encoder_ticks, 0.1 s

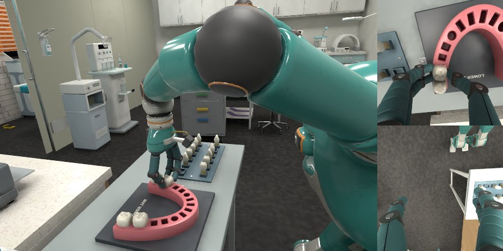R joints 154 100 -88 112 -56 113 140, 371 -327 253, 0 0 -100, 0 100 0, 126, tips 0 -75 146, 12 74 147, -12 74 147. L joints 145 72 -116 106 -65 70 129, 504 209 57, 1 -2 -100, 22 98 -2, 21, tips 0 19 146, 12 -19 147, -12 -18 146. Torso joints 378. Base. Camera 272 701 391, 30 -89 -34, -95 -30 -6
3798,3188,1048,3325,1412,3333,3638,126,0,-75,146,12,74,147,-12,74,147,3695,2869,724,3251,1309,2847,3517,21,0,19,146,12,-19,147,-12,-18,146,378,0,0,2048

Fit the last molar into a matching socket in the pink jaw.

3798,3188,1048,3325,1412,3333,3638,126,0,-75,146,12,74,147,-12,74,147,3695,2869,724,3251,1309,2847,3517,6,0,14,144,12,-15,146,-12,-15,145,378,0,0,2048
